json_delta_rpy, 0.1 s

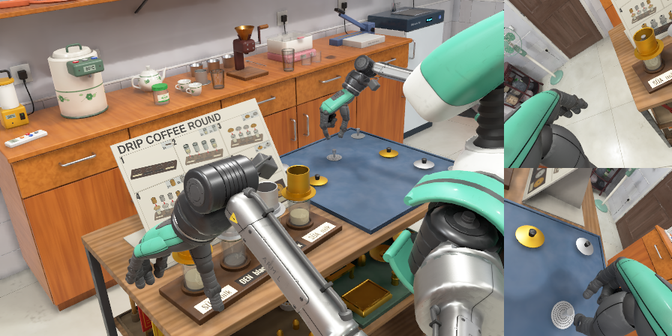R 611 -459 88, 0 0 -100, 67 74 0, 13, tips 15 27 124, 15 66 126, 7 44 74, -10 41 66, -21 39 60. L 350 447 243, 0 0 -100, -100 1 0, 96, tips 15 12 123, 21 -106 124, 4 -106 125, -13 -107 122, -28 -104 102. Base. Camera -84 818 685, 56 -70 -43, -80 -60 -7

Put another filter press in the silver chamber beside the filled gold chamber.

{"right": {"position": {"x": 0.2, "y": -0.1, "z": -1.2}}}
